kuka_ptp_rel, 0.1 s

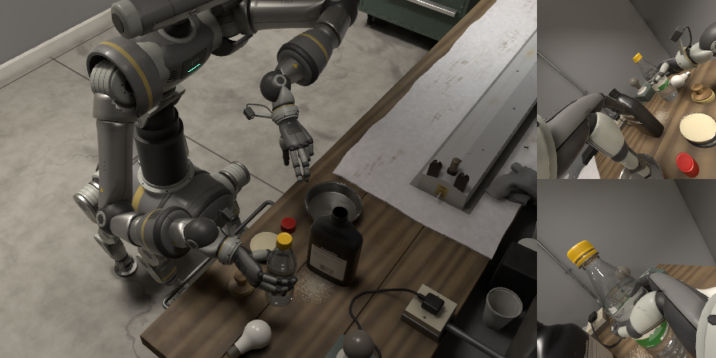R joints 41 32 -1 103 35 -37 86, 753 -285 142, 68 71 -17, 72 -69 -1, 45, tips 12 14 105, 17 73 106, 3 71 105, -10 74 102, -23 82 89. L joints 127 25 -101 118 40 -60 84, 620 -84 188, 32 -19 -93, -80 46 -37, 81, tips 12 11 103, 20 -88 105, 5 -90 105, -8 -34 55, -18 -33 50. Torso joints 177. Camera 1106 -824 1106, -41 54 -73, 79 61 1

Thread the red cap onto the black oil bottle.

R: GRIP(30.5)
L: GRIP(80.3)
